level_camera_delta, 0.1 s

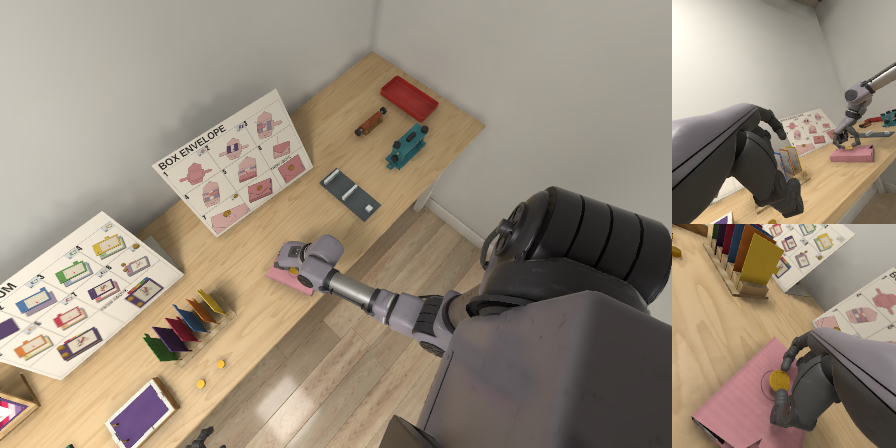R -130 928 231, 0 100 0, -97 0 23, 14, tips 15 25 108, 23 65 109, 5 44 65, -12 42 57, -28 40 52. L -263 791 -183, 15 63 76, 31 70 -64, 37, tips 16 -11 115, 24 -82 116, 5 -44 74, -11 -40 66, -27 -38 59. Base. Camera 1768, 0 93 38, 100 0 0

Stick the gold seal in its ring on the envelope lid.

R501510499500508500486t500503499i500496498m500500500r500500500l500500500 L500500500500500500501t500500500i500499500m500500500r500500500l500500500 B500500500
